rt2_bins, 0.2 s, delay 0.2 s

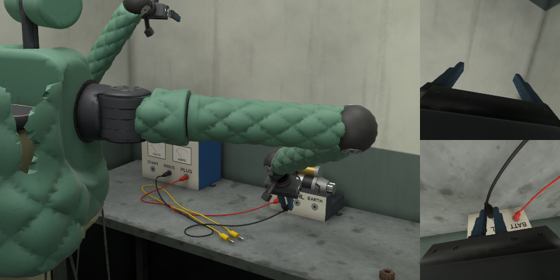R 696 -527 80, 49 -8 -87, 17 99 1, 16. L 847 -18 674, 95 -2 -32, 2 100 0, 110. Base. Camera -1237 -912 867, 91 31 -28, 32 -95 0

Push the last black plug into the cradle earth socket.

0 138 117 122 129 129 124 255 128 128 128 128 128 128 0 128 128 128
